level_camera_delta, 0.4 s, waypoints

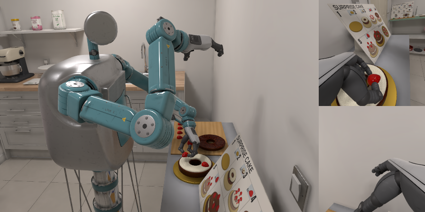R 146 156 882, 22 62 75, 97 -20 -12, 96, tips 15 -12 123, 21 106 124, 4 106 125. L 96 642 985, -41 85 -33, -61 1 79, 13, tips 18 -27 107, 17 -66 108, 6 -44 68. Base. Camera 716, -1 37 93, 100 4 0

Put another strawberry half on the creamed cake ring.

R499500500500500500500 L500516475500532500487t500497499i501504499m500500499 B500500500
